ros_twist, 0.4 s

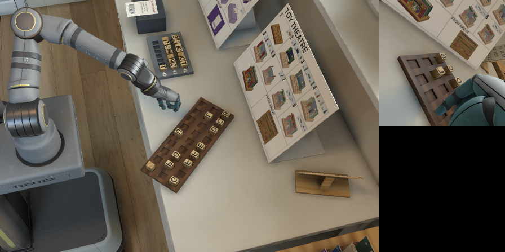R 479 22 62, 1 0 -100, 89 -46 1, 14, tips 13 21 104, 13 58 105, 6 37 62. Base. Camera 290 -796 1255, 16 52 -84, 97 -26 3

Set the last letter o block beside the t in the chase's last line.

twist: {linear: {x: -0.027, y: -0.220, z: -0.006}, angular: {x: 0.01, y: 0.02, z: -0.50}}
gripper: {position: 0.014}
thumb: {thumb_x: 0.000, thumb_y: 0.000, thumb_z: 0.000}
index: {index_x: 0.000, index_y: 0.000, index_z: 0.000}
middle: {middle_x: 0.000, middle_y: 0.000, middle_z: 0.000}
cmd_vel: {linear: {x: 0.000, y: 0.000}, angular: {z: 0.000}}
